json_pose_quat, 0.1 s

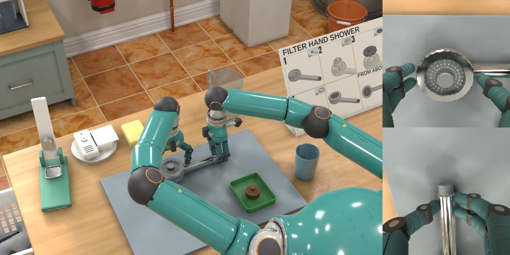R 515 189 35, 0 0 -100, -99 -11 0, 17, tips 0 -16 145, 12 17 145, -12 18 146. L 498 344 59, 1 -1 -100, 7 -100 1, 89, tips 0 54 145, 12 -52 147, -12 -52 147. Base. Camera -691 636 1351, 70 -21 -68, -31 -95 -2
{"right": {"position": [0.515, 0.189, 0.035], "rotation": [0.000, 0.745, -0.667, 0.000], "gripper": 0.017, "thumb": [0.000, -0.016, 0.145], "index": [0.012, 0.017, 0.145], "middle": [-0.012, 0.018, 0.146]}, "left": {"position": [0.498, 0.344, 0.059], "rotation": [0.003, 0.999, 0.034, 0.005], "gripper": 0.089, "thumb": [0.000, 0.054, 0.145], "index": [0.012, -0.052, 0.147], "middle": [-0.012, -0.052, 0.147]}, "base": [0.000, 0.000, 0.000]}

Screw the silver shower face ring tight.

{"right": {"rotation": [0.001, 0.745, -0.667, -0.001], "gripper": 0.002, "thumb": [0.000, 0.013, 0.129], "index": [0.012, -0.009, 0.132], "middle": [-0.012, -0.009, 0.133]}, "left": {"rotation": [0.002, 0.960, 0.279, 0.005], "index": [0.012, -0.053, 0.147], "middle": [-0.012, -0.053, 0.147]}}
